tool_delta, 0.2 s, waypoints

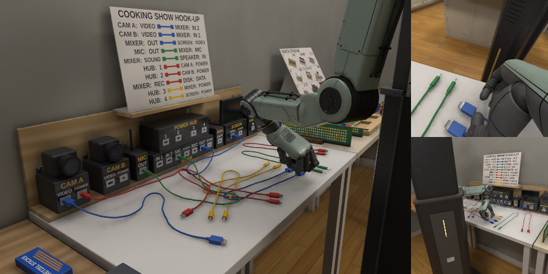R 296 399 1025, 20 92 33, 73 9 -68, 15, tips 22 32 128, 23 80 130, 8 52 89, -13 48 80. Base. Camera 426, 0 27 96, 100 1 0

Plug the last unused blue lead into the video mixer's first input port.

R499500507500500500499t500500500i500500500m500500500r500500500 B500500500
